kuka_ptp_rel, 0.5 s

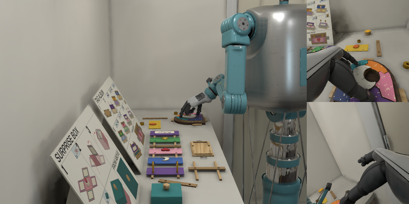R joints -12 12 -31 135 26 -35 44, 332 40 228, 11 93 -35, 97 -3 24, 96, tips 15 -12 123, 21 106 124, 4 106 125. L joints -13 11 -22 122 -44 -96 123, 335 290 35, 49 7 -87, 9 -100 -2, 59, tips 15 5 124, 15 -94 125, 6 -44 74. Torso joints 361. Base. Camera -1290 1220 552, 88 -40 -24, -42 -91 -2

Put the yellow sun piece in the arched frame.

L: PTP_REL {A1 1.94, A2 -0.25, A3 2.45, A4 6.26, A5 0.59, A6 -5.13, A7 -5.94}
L: GRIP(54.8)
L: SET_thumb({thumb_x 0.1, thumb_y -3.1, thumb_z 0.7})
